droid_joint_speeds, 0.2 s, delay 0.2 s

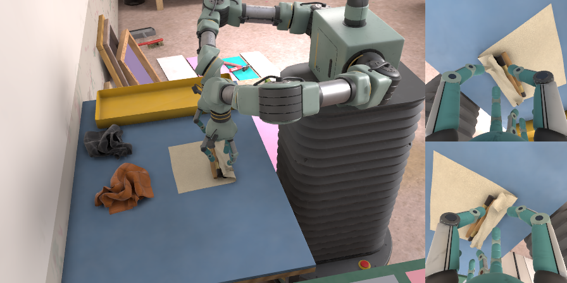R joints 100 15 -106 99 -109 89 56, 468 -20 83, 0 1 -100, -100 0 1, 45, tips 0 -30 146, 26 15 146, -26 15 146. L joints 108 29 -118 109 -103 79 52, 465 132 83, 0 0 -100, 100 0 0, 48, tips 0 32 147, 28 -16 147, -28 -16 147. Torso joints 310. Base. Camera 619 1151 961, -10 -78 -62, -98 16 -5

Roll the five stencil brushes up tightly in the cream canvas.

[0.04, 0.10, -0.02, -0.04, 0.03, 0.01, -0.16, 0.85, 0.000, 0.041, -0.017, -0.052, -0.031, -0.024, 0.056, -0.033, -0.024, -0.06, 0.26, 0.11, 0.31, -0.21, -0.28, 0.28, 0.55, 0.000, 0.000, 0.000, 0.000, 0.000, 0.000, 0.000, 0.000, 0.000, 0.000, 0.000, 0.000, 0.00]
